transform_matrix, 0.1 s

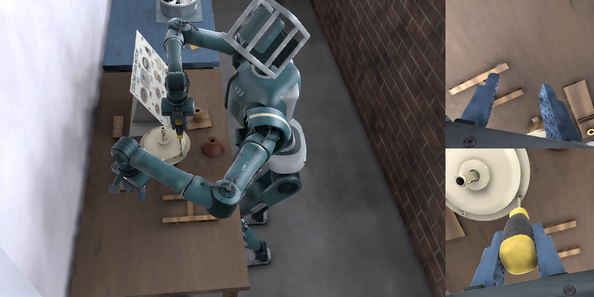R 334 90 267, 0 1 -100, -100 -1 0, 29. L 455 391 281, 0 -1 -100, 81 -58 1, 46. Base. Camera 221 1126 1371, -3 -64 -76, -100 1 3
right matrix: 0.013 -1.000 0.002 0.334 -1.000 -0.013 0.011 0.090 -0.011 -0.002 -1.000 0.267; gripper: 0.029
left matrix: 0.580 0.815 0.002 0.455 0.815 -0.580 -0.008 0.391 -0.005 0.006 -1.000 0.281; gripper: 0.046
base: 0.000 0.000 0.000

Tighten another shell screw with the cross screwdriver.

right matrix: 0.473 -0.881 0.007 0.333 -0.881 -0.473 0.008 0.090 -0.004 -0.010 -1.000 0.267; gripper: 0.000
